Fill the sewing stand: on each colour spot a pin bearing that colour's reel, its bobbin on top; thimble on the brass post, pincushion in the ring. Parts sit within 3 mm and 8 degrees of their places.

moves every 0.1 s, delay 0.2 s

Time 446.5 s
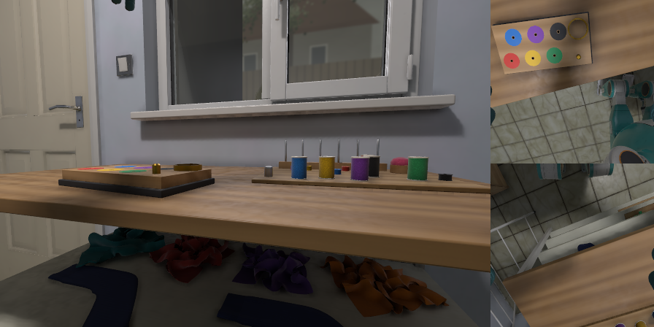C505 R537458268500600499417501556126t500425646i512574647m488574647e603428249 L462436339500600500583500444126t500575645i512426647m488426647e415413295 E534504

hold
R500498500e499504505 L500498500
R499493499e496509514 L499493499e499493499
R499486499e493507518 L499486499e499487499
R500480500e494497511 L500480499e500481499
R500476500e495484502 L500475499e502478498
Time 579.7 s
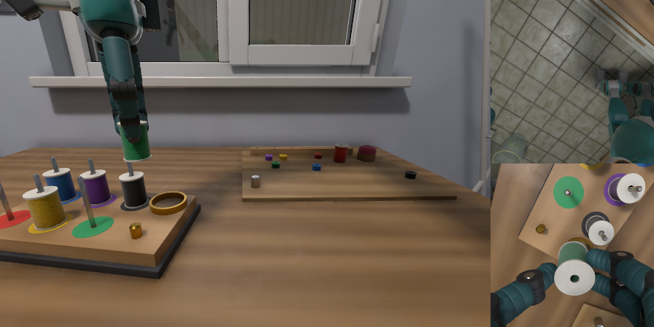C520 R466509309501600499454501589023t500480646i512519647m488520647e536452333 L389429226500600499582500557126t500575645i512426647m488426647e414406166 E466520

hold
hold
hold
R495504494
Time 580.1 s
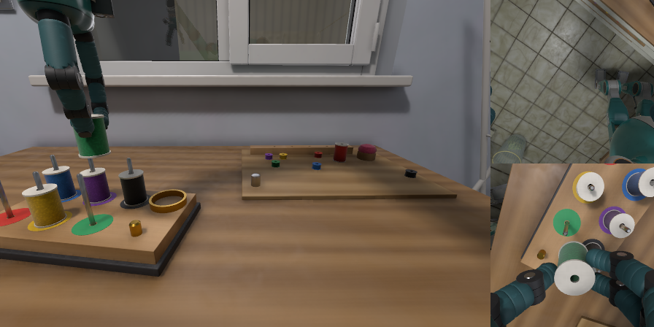C520 R451508309500600500456501590023t500480646i512519647m488520647e523452331 L378429229500600500583500555126t500575645i512426647m488426647e402406169 E466520

R491508489
R492510490
R495509494
R498508497
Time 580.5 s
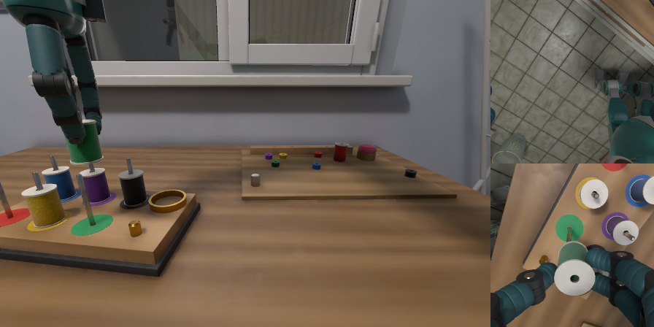C520 R449510306500600500456500590023t500480646i512519647m488520647e519453330 L378429229500600499583500555126t500575645i512426647m488426647e402406168 E466520

R499506499
R500504500
hold
hold
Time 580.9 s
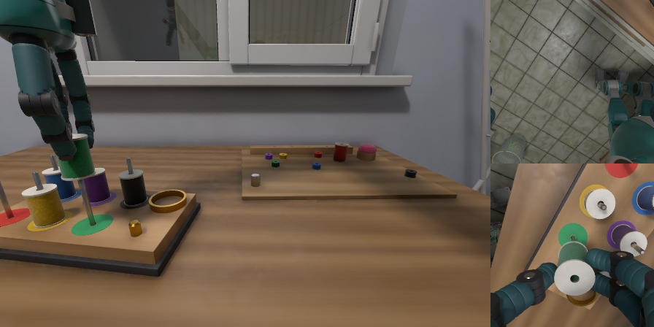C520 R448514305500600500456500590023t500480646i512519647m488520647e519455330 L378429229500600499583500555126t500575645i512426647m488426647e402406169 E466520

hold
R500511499
R500522499501500500500
R500529500
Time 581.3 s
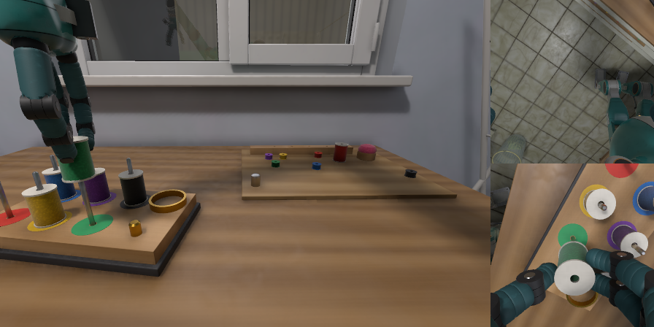C520 R448515304500600500456500590023t500480646i512519647m488520647e519456330 L378429229500600499583500555126t500575645i512426647m488426647e402406168 E466520

R500528500501500500500
R501524500
R500516500t500509497i500493497m500492497
R500509500t500503499i500498499m500497499
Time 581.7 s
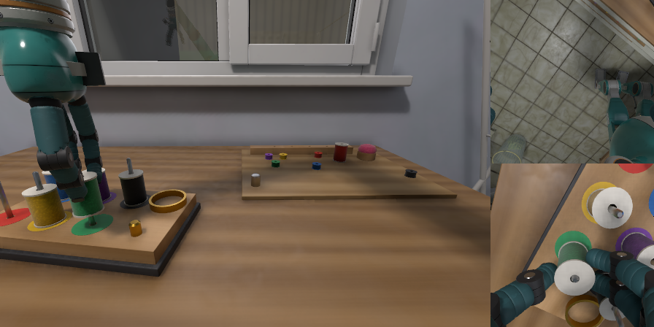C520 R448527304501600501456499590023t500480646i512519647m488520647e518462331 L378429229500600499583500555126t500575645i512426647m488426647e402406168 E466520

R500504500t500499500i500501500m500501500
Rt500498500i500502500m500502500
Rt500497500i500503500m500503500
Rt500496500i500504500m500504500
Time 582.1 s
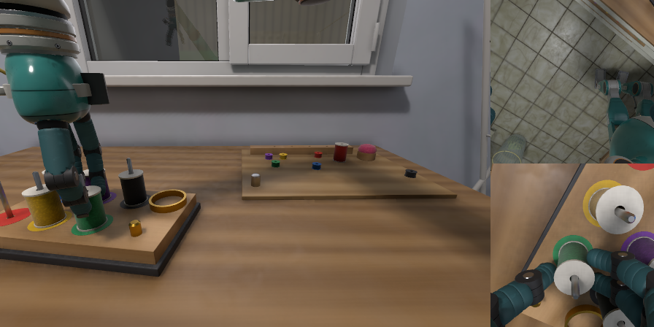C520 R448530304500600501456499590026t500478646i512521647m488522647e518464331 L378429229500600499583500555126t500575645i512426647m488426647e402406168 E466520

Rt500494500i500506500m500505500
Ri500504500
hold
R501495500
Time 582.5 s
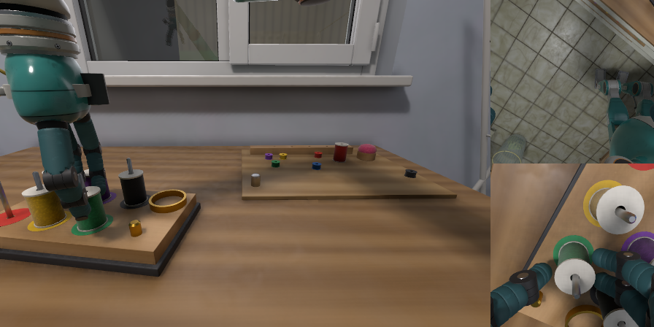C520 R448530304500600501456499590037t500472646i512526647m488527647e518464331 L378429229500600499583500555126t500575645i512426647m488426647e402406168 E466520

R502481502m500500499e502487500
R507467506e510479502
R518463514t500501500e522477505
R530469521500499499500t500500499i500501500
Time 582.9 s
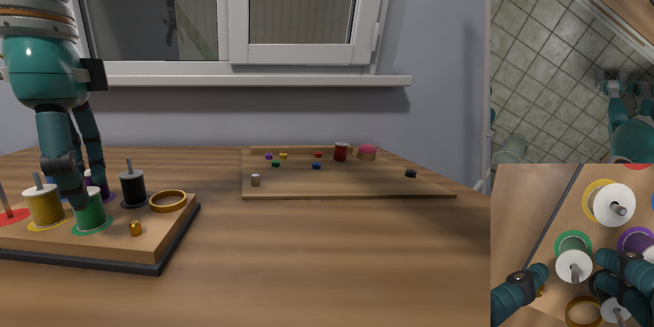C520 R449522305500600501456499590039t500471646i512527647m488527647e520459331 L378429229500600499583500555126t500575645i512426647m488426647e402406168 E466520

R539483528500497499500
R543496531500496500500
R545504532500496500500
R545506532500496499500
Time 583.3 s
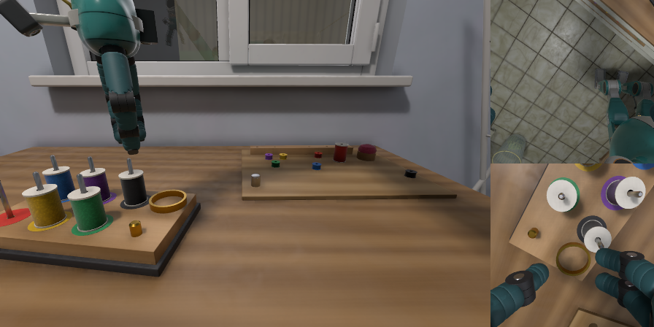C520 R465514317500600501453499588039t500471645i512527647m488527646e538454335 L378429229500600500583500555126t500575645i512426647m488426647e402406168 E466520

R545506532500497499500
R544506532500497499500e547498495
R544507532500497499500e544497492
R545507532500497500500e543495489
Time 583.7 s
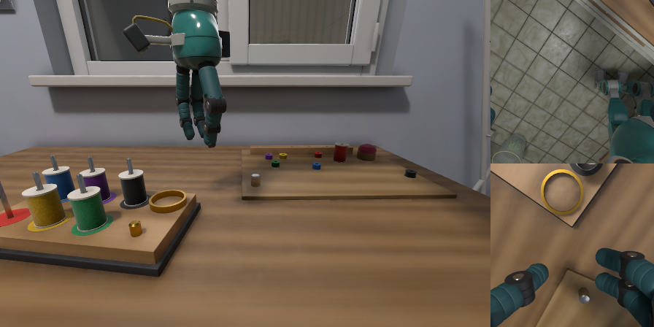C520 R484516330500600501449499586039t500471645i512527647m488527646e559455334 L378429229500600500583500555126t500575645i512426647m488426647e402407169 E466520

R545506532500497500500
R545507532500497499500
R544507531500497499500
R544506532500497500500
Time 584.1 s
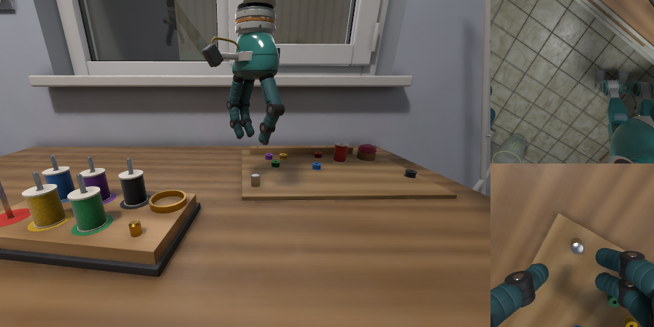C520 R504520344500600500445500583039t500471645i512527647m488527646e577453328 L378429229500600500583500555126t500575645i512426647m488426647e402406168 E466520

R545507532500497500500
R545507531500497499500
R545507531500497499500
R545506532500497499500
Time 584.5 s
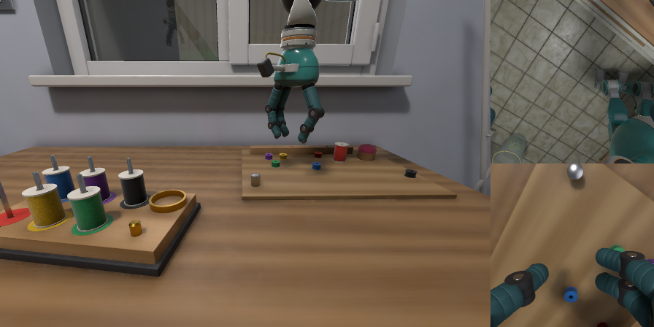C520 R523522358500600500441500581039t500471645i512527647m488527646e588452322 L378429229500600500583500555126t500575645i512426647m488426647e402406168 E466520

R545506532500497500500
R545507531500497500500
R543507530500497499500
R539506527500497499500
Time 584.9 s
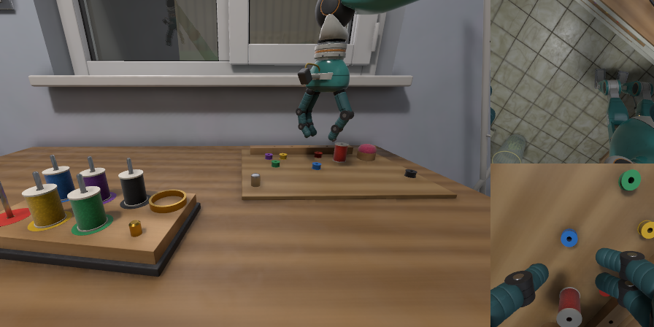C520 R543525372499600500437500578039t500471645i512527647m488527646e594452318 L378429229500600500583500555126t500575645i512426647m488426647e402406168 E466520

R532504523500497500500e499498500
R523503516e499500501
R511501509501499499500e498501502
hold
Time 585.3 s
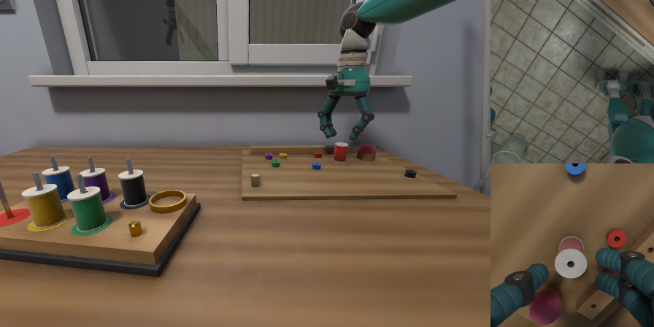C520 R557527382499600500435500576039t500471645i512527647m488527646e594453318 L378429229500600500583500555126t500575645i512426647m488426647e402406168 E466520

hold
hold
R497508495
R494516491
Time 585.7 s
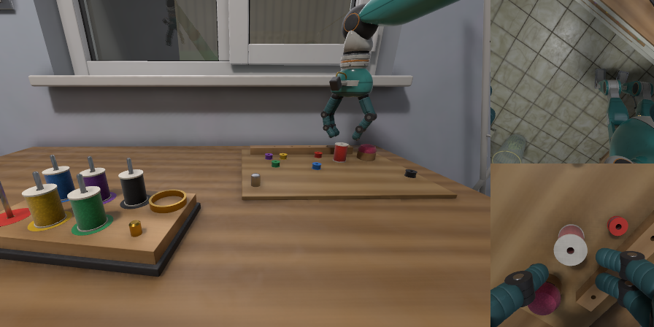C520 R558528382500600500434500575039t500471645i512527647m488527646e593453319 L378429229500600499583500555126t500575645i512426647m488426647e402406168 E466520

R495518493
R498515498
R500510500500500501500
R500504500
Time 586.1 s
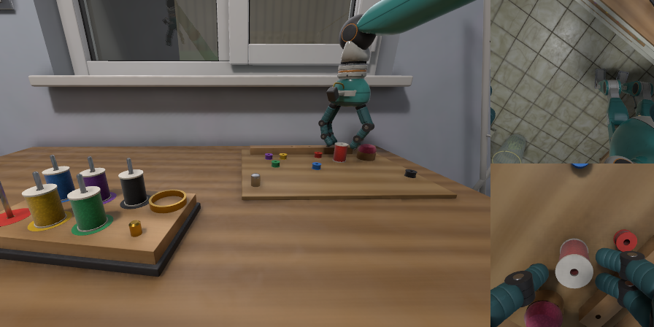C520 R556534380501600500434500575039t500471645i512527647m488527646e593454319 L378429229500600499583500555126t500575645i512426647m488426647e402406169 E466520

hold
hold
Rt500504500i500495500m500496500
hold
Ri500495500m500496500
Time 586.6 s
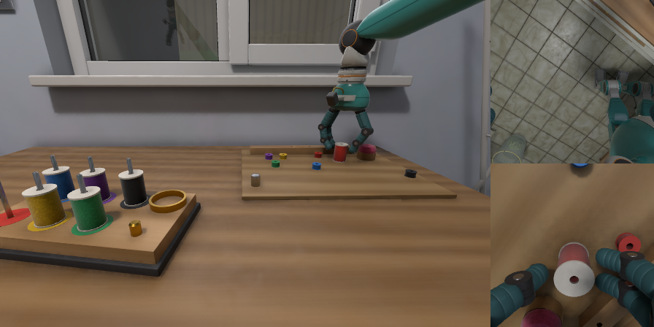C520 R556535380500600500434500575038t500472645i512527647m488527646e594454319 L378429229500600499583500555126t500575645i512426647m488426647e402406169 E466520

Rt500504500i500495500m500496500
Ri500495500m500496500
Rt500504500i500495500m500496500
Rt500499500i500495500m500501500
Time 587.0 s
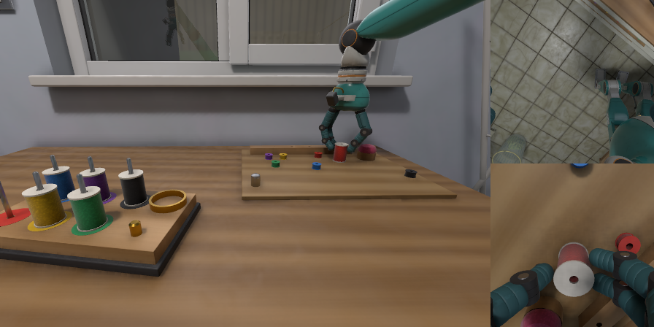C520 R556535380500600500434500575027t500477645i512520647m488522646e594454319 L378429229500600499583500555126t500575645i512426647m488426647e402406169 E466520

Ri500499500m500499500
Rt500504499i500497499m500497499
Rt500509498i500496498m500494498
Rt500506499i500498499m500497499
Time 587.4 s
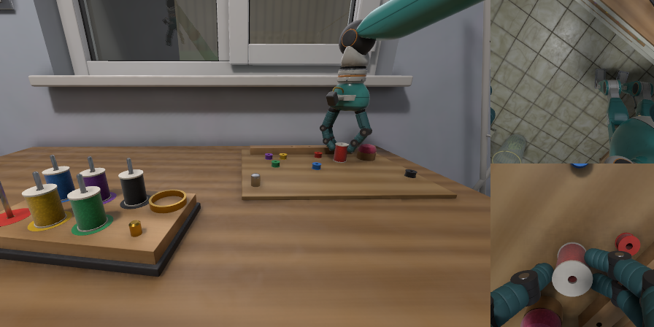C520 R556535380500600500434500575027t500476645i512518647m488521646e594454319 L378429229500600499583500555126t500575645i512426647m488426647e402406169 E466520

Rt500505499i500497499m500496499
Rt500506498i500495498m500495499
Rt500507498m500494499
Ri500494499
Ri500494499
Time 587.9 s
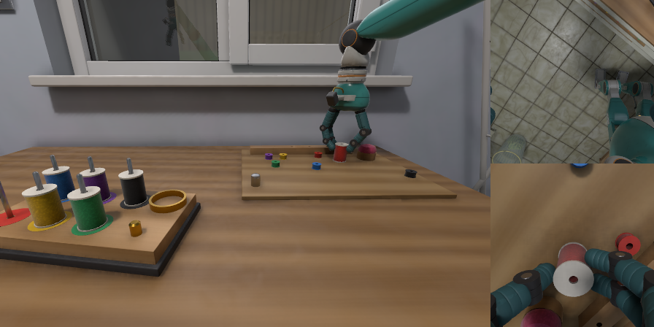C520 R556535380500600500434500575024t500478645i512518646m488520646e594454319 L378429229500600499583500555126t500575645i512426647m488426647e402406168 E466520

Rt500508497m500494498
Ri500494498
Rm500493498
R497493499
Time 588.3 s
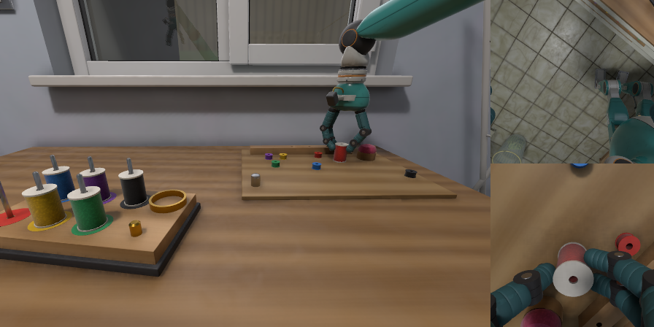C520 R556535380500600500434500575024t500478645i512518647m488520646e594454319 L378429229500600499583500555126t500575645i512426647m488426647e402406169 E466520

R492480496t500508498
R481474491i500493498
R467476484t500509498
R456481479t500509497
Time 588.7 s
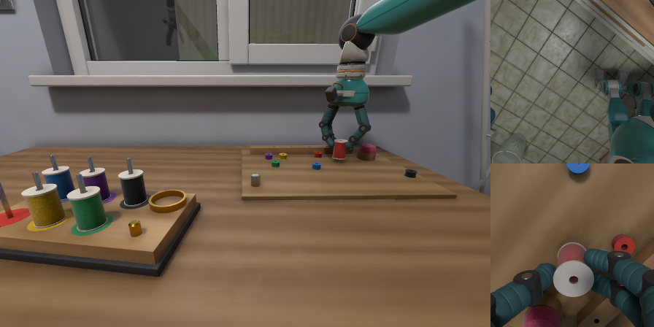C520 R553530379500600500434500575024t500478645i512518647m488520646e594452318 L378429229500600499583500555126t500575645i512426647m488426647e402406168 E466520

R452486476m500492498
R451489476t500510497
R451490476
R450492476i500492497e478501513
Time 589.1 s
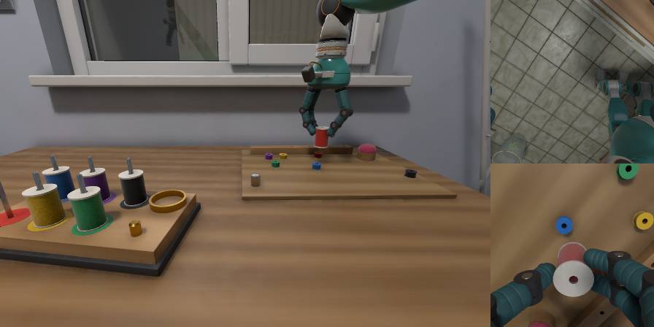C520 R534522369500600500434500575023t500478645i512518647m488520646e590452321 L378429229500600499583500555126t500575645i512426647m488426647e402406169 E466520

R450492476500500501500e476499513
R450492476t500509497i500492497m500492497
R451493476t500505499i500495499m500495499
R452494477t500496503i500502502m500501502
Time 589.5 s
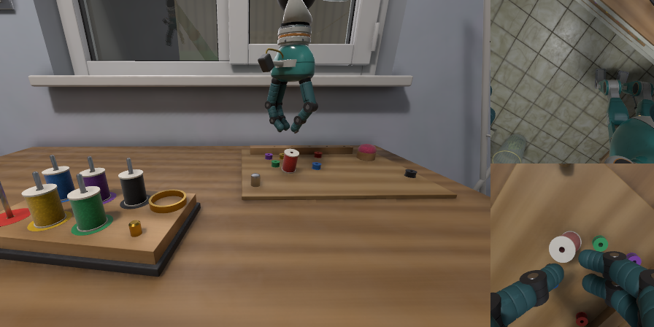C520 R513518359500600500434500575008t500487643i512511644m488513645e579453327 L378429229500600499583500555126t500575645i512426647m488426647e402406168 E466520

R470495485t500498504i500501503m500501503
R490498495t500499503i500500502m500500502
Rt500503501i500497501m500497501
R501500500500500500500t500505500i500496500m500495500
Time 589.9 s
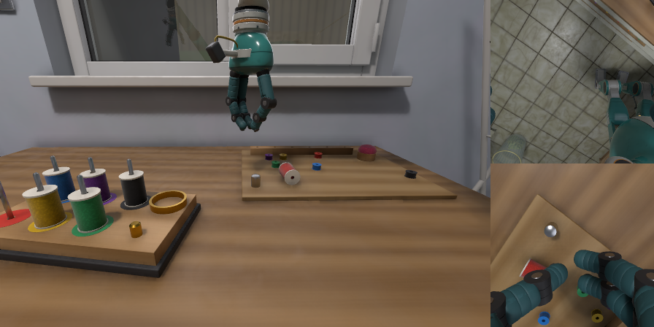C520 R506515351500600500433500574008t500486645i512511646m488513646e579454332 L389429226500600499582500557126t500575645i512426647m488426647e414405166 E466520

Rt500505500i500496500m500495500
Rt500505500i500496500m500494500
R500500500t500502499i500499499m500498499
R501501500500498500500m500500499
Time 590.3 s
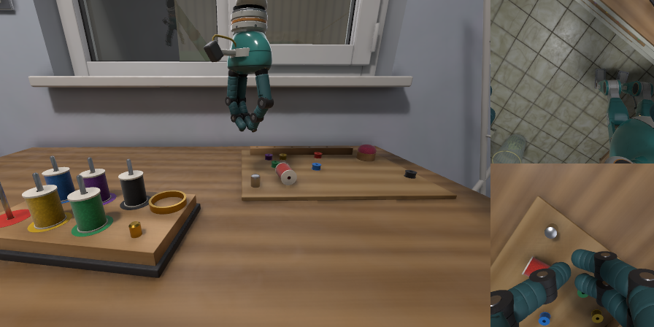C520 R506515351500600500433500574000t500492646i512507646m488508647e578454332 L389428226500600499582500557126t500575645i512426647m488426647e414405166 E466520

R505504499501493500500t500492500i500509500m500509500
R508506499502488499500t500481501i500519501m500519501
R511508498502485499500t500478501i500520501m500520501
R512509498502483499500i500517500m500516500
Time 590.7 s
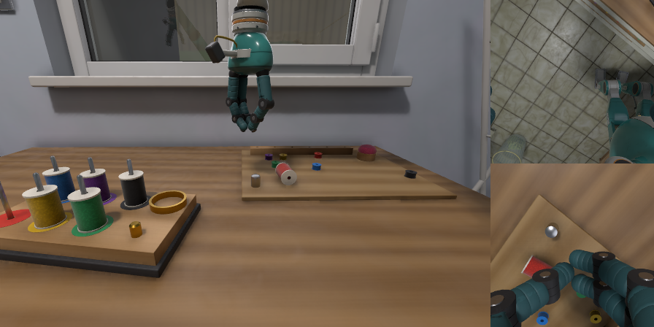C520 R507516351500600501428499569004t500489645i512509646m488510646e580454332 L389428226500600499582500557126t500575645i512426647m488426647e414405166 E466520

R513509498502482499500
R512509498502482499500i500505500
R512509498502482499500
R513509498503482499500
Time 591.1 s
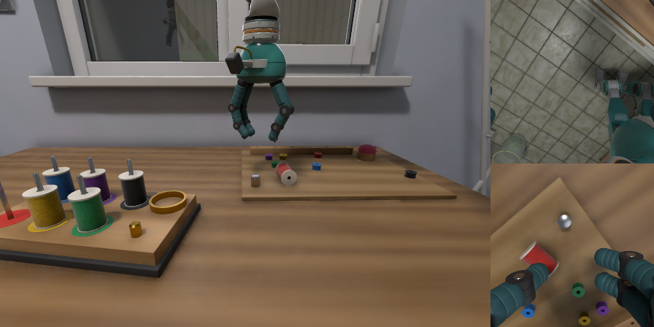C520 R512520350501600505412498548041t500470646i512528646m488528647e585454330 L389428226500600499582500557126t500575645i512426647m488426647e414405166 E466520

R513509498503482499500
R513509498502482499500
R512509498502482499500
R512509499502483499500
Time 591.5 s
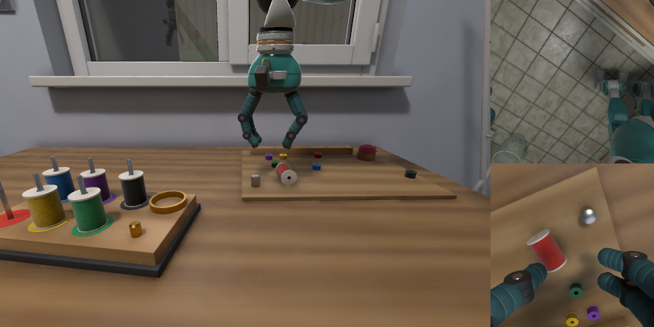C520 R518524349500600509403498523043t500470646i512529647m488529647e591454328 L389428226500600499582500557126t500575645i512426647m488426647e414405166 E466520

R512509498502483498500
R511508498502484499500
R509506498502487499500
R506504499501492500500
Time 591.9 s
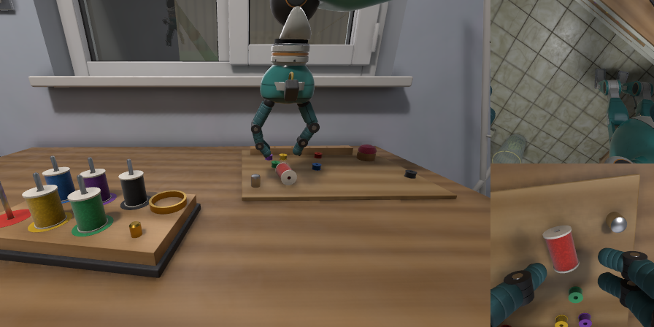C520 R523528349499599512400500497043t500470646i512529647m488529647e596454325 L389428226500600499582500557126t500575645i512426647m488426647e414405166 E466520

R503502500501496500500
hold
hold
R500507499499501500500
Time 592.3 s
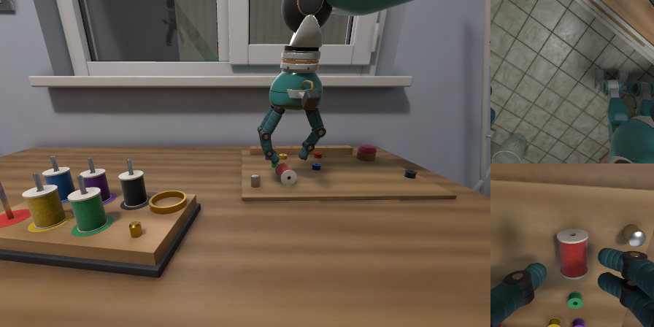C520 R525529348498599514401500486043t500470646i512529647m488529647e598454324 L389428226500600499582500557126t500575645i512426647m488426647e414405166 E466520

R500515499499502500500
R500517499
R500515500e497503502
R500514500e497501502
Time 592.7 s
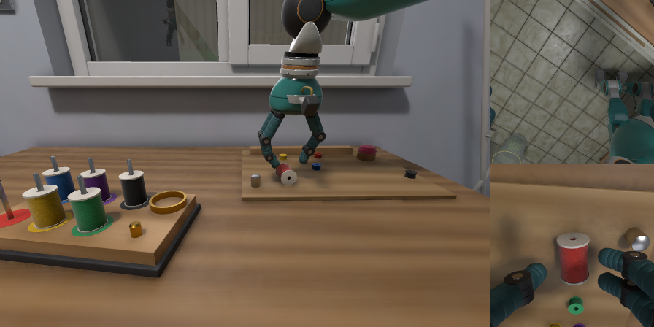C520 R525534348498599513401500488043t500470646i512529647m488529647e597456325 L389428226500600499582500557126t500575645i512426647m488426647e414405166 E466520

R500512500
R500508500
hold
hold
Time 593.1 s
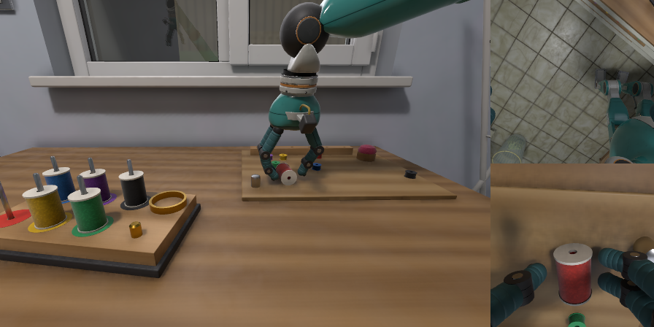C520 R525539348498599513401500488043t500470646i512529647m488529647e596457326 L389428226500600499582500557126t500575645i512426647m488426647e414405166 E466520

hold
Rt500506500i500495500m500495500
hold
Rt500506500i500495500m500495500
Rt500506500i500495500m500495500
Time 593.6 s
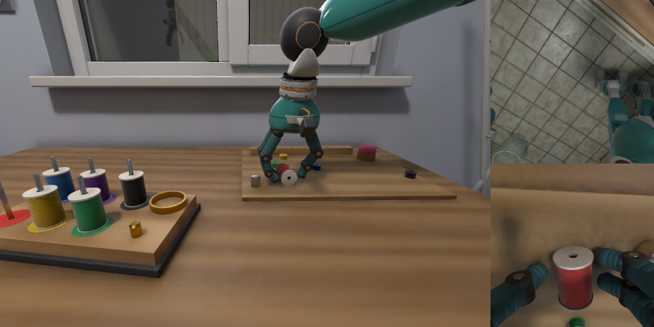C520 R525539348498599513401500488036t500474646i512526647m488526647e596457326 L389429226500600499582500557126t500575645i512426647m488426647e414405166 E466520

Rt500506500i500495500m500495500
Rt500501500i500495500m500498500
Rt500504498i500498499m500498499
Rt500509496i500495498m500494498
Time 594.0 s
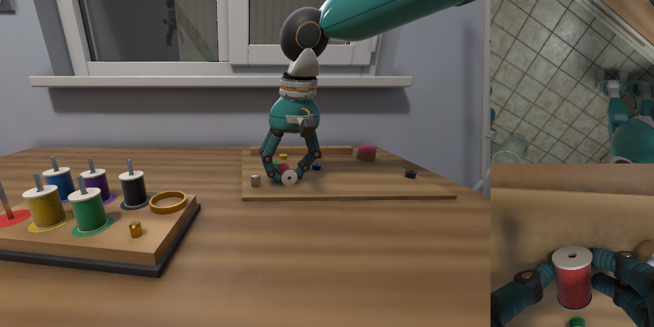C520 R525539348498599513401500488029t500477646i512523647m488523647e596457326 L389429226500600499582500557126t500575645i512426647m488426647e414405166 E466520

Rt500515495i500492497m500491497
Rt500514495i500490497m500490497
R500497499
R500483500
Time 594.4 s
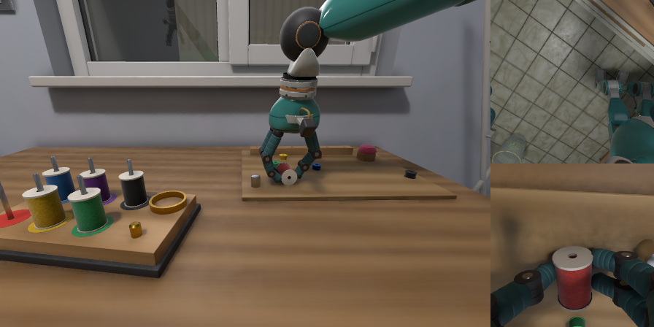C520 R525539348498599513401500488027t500479645i512523646m488523646e596457326 L389429226500600499582500557126t500575645i512426647m488426647e414405166 E466520

R499468500m500490497
R500459500
R500457501501500499500
R499467504503497498500
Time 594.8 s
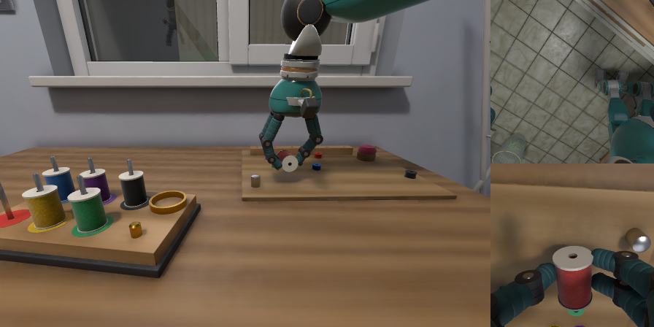C520 R525528348498599513401500488027t500479645i512523646m488523646e598453324 L389429226500600499582500557126t500575645i512426647m488426647e414405166 E466520

R498481505504492496500
R498494507506489494500
R498500509508486493500
R498503509509485493500
